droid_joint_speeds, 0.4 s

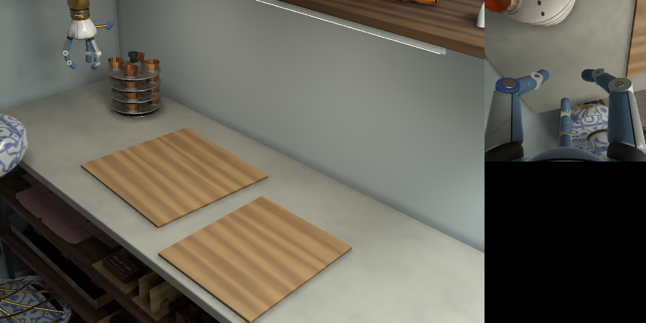R joints -35 19 -33 104 12 60 136, 486 62 221, 1 1 -100, -75 -67 -1, 59, tips 0 -37 147, 33 19 147, -32 19 147. Torso joints 572. Base. Camera -442 -1551 917, 62 60 -50, 71 -71 4

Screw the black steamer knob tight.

[-0.09, -0.16, -0.01, 0.25, -0.08, -0.12, 0.08, 0.58, 0.000, 0.000, 0.000, 0.000, 0.000, 0.000, 0.000, 0.000, 0.000, 0.000, 0.000, 0.000, 0.000]
